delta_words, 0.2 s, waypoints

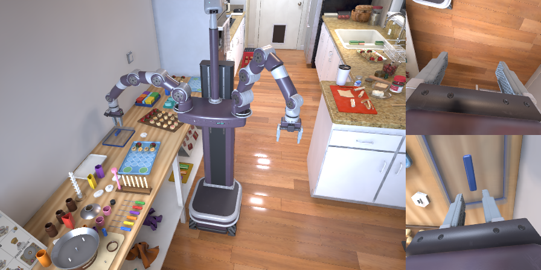R -667 1052 1663, 0 100 0, -97 0 23, 35. L 407 861 1145, 0 100 0, 97 0 -23, 94. Base. Camera 1154, -3 58 82, 100 5 0

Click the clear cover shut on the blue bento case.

R away 1 tipaway 0 L right 0 tipaway 0 B529500500
